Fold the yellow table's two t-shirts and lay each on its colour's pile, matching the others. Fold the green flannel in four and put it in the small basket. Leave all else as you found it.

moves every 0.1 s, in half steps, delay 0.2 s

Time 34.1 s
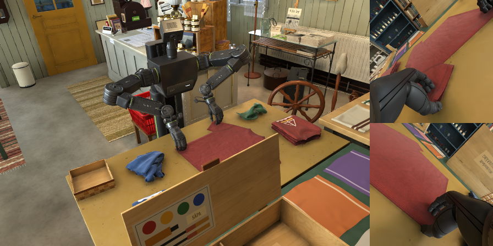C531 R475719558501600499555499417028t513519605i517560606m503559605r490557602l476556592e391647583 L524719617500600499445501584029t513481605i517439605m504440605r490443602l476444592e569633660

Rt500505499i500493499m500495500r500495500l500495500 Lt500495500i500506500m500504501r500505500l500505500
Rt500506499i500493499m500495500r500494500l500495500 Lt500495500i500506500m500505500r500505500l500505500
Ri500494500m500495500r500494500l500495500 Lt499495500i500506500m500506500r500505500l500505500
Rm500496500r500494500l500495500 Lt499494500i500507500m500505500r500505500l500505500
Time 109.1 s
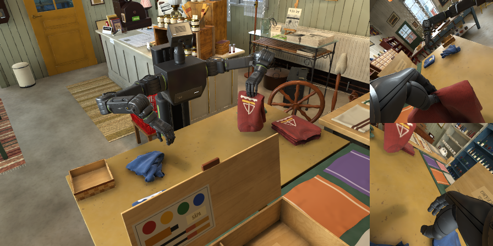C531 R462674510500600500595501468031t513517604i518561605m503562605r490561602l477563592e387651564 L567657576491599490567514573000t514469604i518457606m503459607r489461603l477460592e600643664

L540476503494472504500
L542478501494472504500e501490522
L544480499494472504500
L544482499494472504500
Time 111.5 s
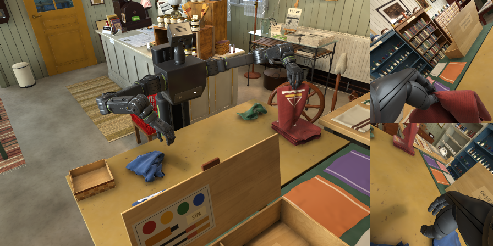C531 R462674510499600500595501468031t513517604i518561605m503562605r490561602l477563592e387651564 L619648571507595470481531593000t513468604i519457606m503459607r489461603l477460592e601642674

hold
hold
hold
L516498499498494498500
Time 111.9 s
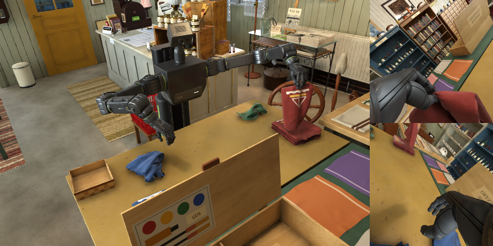C531 R462674510499600500595501468031t513517604i518561605m503562605r490561602l477563592e387651564 L623648570508595470476531592000t512468604i519457606m503459607r489461603l477460592e601642673

L532498495498488498500
L542500493498484500500
L544500493498482500500
L544498493498482500500
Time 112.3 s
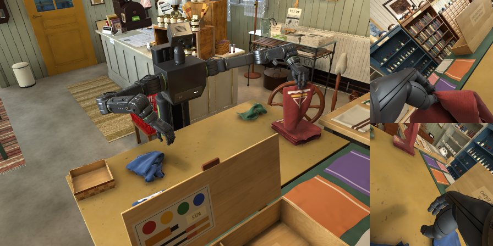C531 R462674510499600500595501468031t513517604i518561605m503562605r490561602l477563592e387651564 L625648569510595469474532591000t512468604i519457606m503459607r489461603l477460592e601642672

L544498493496482500500
L544498491496484498500
L542498491498484498500
L530498495
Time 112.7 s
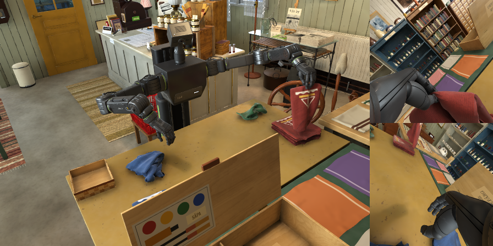C531 R462674510499600500595501468031t513517604i518561605m503562605r490561602l477563592e387651564 L634648567513594470463533587000t512468604i519457606m503459607r489461603l477460592e601641669

hold
hold
L498498504498498500500
L498498504
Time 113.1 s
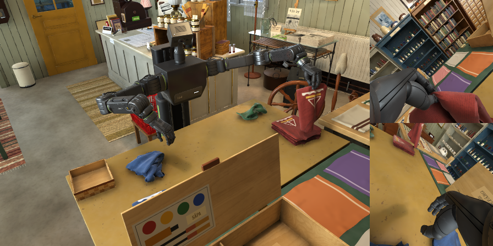C531 R462674510499600500595501468031t513517604i518561605m503562605r490561602l477563592e387651564 L640648566515594470458534584000t512468604i519457606m503459607r489461603l477460592e600641665

hold
hold
hold
hold
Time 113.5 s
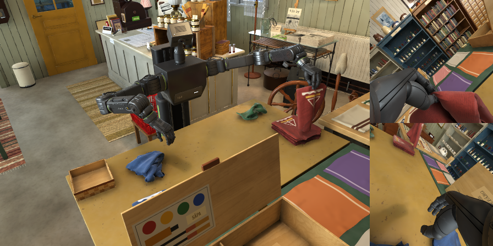C531 R462674510499600500595501468031t513517604i518561605m503562605r490561602l477563592e387651564 L640648566516594469457534583000t512468604i519457606m503459607r489461603l477460592e600641666

L498498502
hold
hold
L498498502
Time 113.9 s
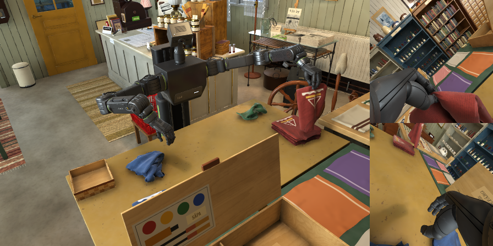C531 R462674510499600500595501468031t513517604i518561605m503562605r490561602l477563592e387651564 L640648566515594469457534583000t512468604i519457606m503459607r489461603l477460592e600641666

hold
hold
hold
hold
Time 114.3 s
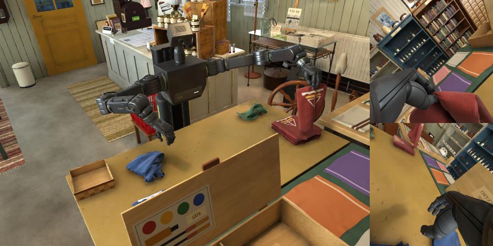C531 R462674510499600500595501468031t513517604i518561605m503562605r490561602l477563592e387651564 L640648566515594469457534583000t512468604i519457606m503459607r489461603l477460592e600641666

hold
hold
hold
hold
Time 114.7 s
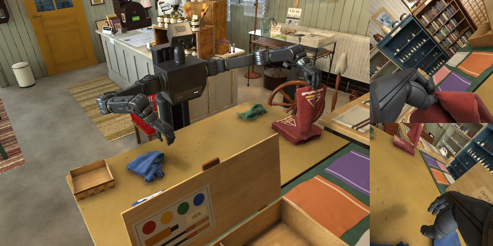C531 R462674510499600500595501468031t513517604i518561605m503562605r490561602l477563592e387651564 L640648566515594469457534583000t512468604i519457606m503459607r489461603l477460592e600641666

hold
hold
hold
hold
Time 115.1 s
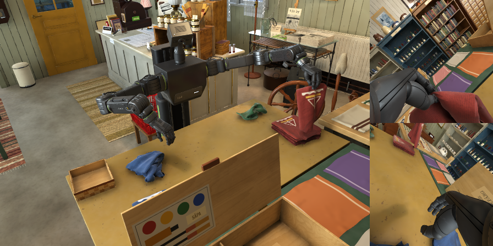C531 R462674510499600500595501468031t513517604i518561605m503562605r490561602l477563592e387651564 L640648566515594469457534583000t512468604i519457606m503459607r489461603l477460592e600641666

hold
hold
hold
hold
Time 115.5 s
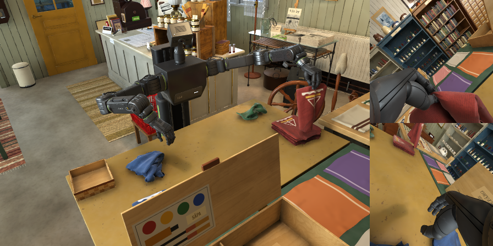C531 R462674510499600500595501468031t513517604i518561605m503562605r490561602l477563592e387651564 L640648566515594469457534583000t512468604i519457606m503459607r489461603l477460592e600641666

hold
hold
hold
hold
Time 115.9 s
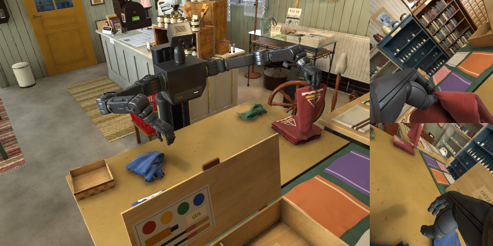C531 R462674510499600500595501468031t513517604i518561605m503562605r490561602l477563592e387651564 L640648566515594469457534583000t512468604i519457606m503459607r489461603l477460592e600641666

hold
hold
hold
hold
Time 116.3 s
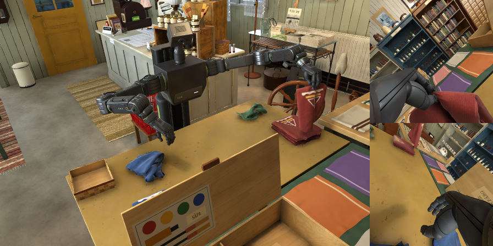C531 R462674510499600500595501468031t513517604i518561605m503562605r490561602l477563592e387651564 L640648566515594469457534583000t512468604i519457606m503459607r489461603l477460592e600641666

hold
L502500492498500498500
L509500480494500496500
L511502474492500496500e495500478
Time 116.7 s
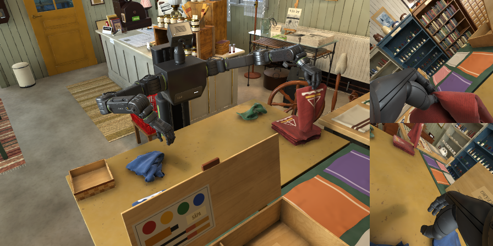C531 R462674510499600500595501468031t513517604i518561605m503562605r490561602l477563592e387651564 L640648566515594469457534583000t512468604i519457606m503459607r489461603l477460592e600641666

L511506472490500496500e495502482
L511508474488500494500
L509510476488500494500
L509512478488500494500
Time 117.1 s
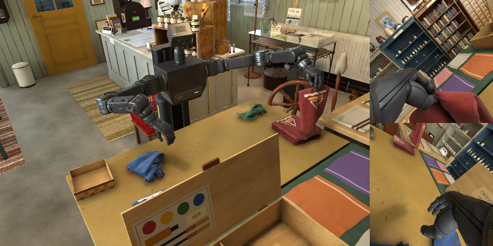C531 R462674510499600500595501468031t513517604i518561605m503562605r490561602l477563592e387651564 L642649561517592466458538582000t512468604i519457606m503459607r489461603l477460592e599641663

L507514478488500494500
L507520480490500494500
L507526482492500496500m502515490
L505532484492500496500
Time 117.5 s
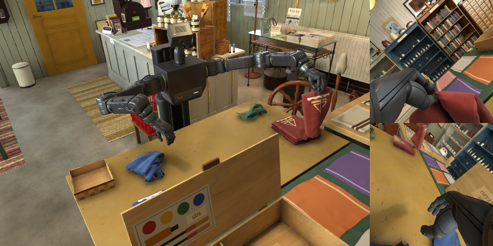C531 R462674510499600500595501468031t513517604i518561605m503562605r490561602l477563592e387651564 L643651557521589459459546579000t512468604i519457606m503459607r489461603l477460592e599643661

L502540488492500496500
L500540498492500496500
L496538508492500498500
L489534520494500498500
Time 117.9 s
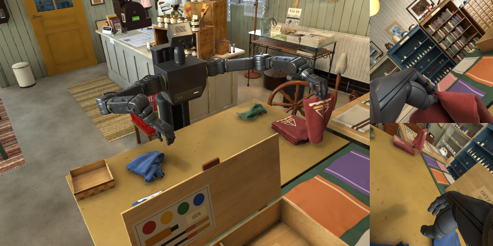C531 R462674510499600500595501468031t513517604i518561605m503562605r490561602l477563592e387651564 L645657553523586455461551577000t512468604i519457606m503459607r489461603l477460592e600647660

L483534529494500498500
L481532537
L479532541496500498500
L481530541496500498500
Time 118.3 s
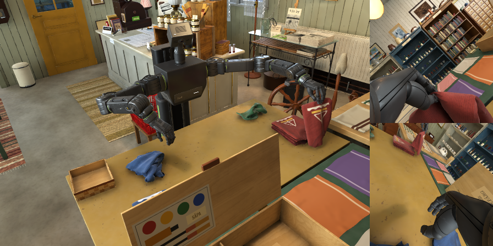C531 R462674510499600500595501468031t513517604i518561605m503562605r490561602l477563592e387651564 L643664555525584452462554575000t512468604i519457606m503459607r489461603l477460592e601651665

L481528539496500498500
L483528535
L483526533498500500500
L485524534498500500500
